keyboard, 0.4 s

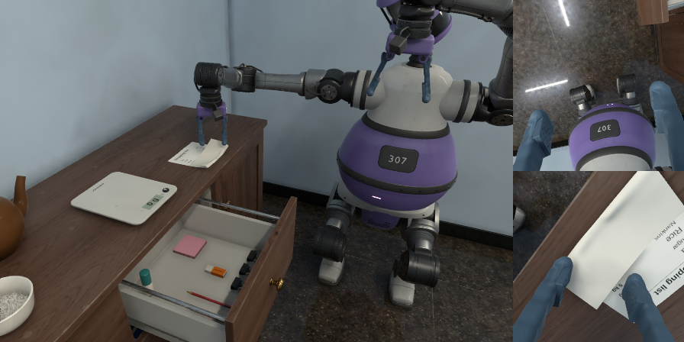R -138 485 985, -1 100 -2, -100 -1 -7, 54. L 313 243 729, 0 100 0, -93 0 37, 100. Camera 753, 0 52 85, 100 0 0

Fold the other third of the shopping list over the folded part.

R> d1 f28 w1 L> w1
